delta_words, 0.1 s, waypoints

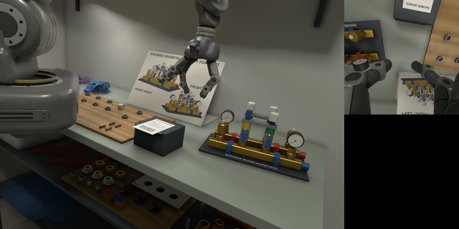R 99 153 811, -4 100 -1, -88 -3 48, 40, tips 0 -33 176, 30 122 159, 0 31 178, -30 125 157. Camera 330, 3 30 95, 99 -12 0

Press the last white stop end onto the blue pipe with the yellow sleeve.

R left 61 down 19 away 41 ccw 1 open 1t500500500i500502498m500500500r500501500
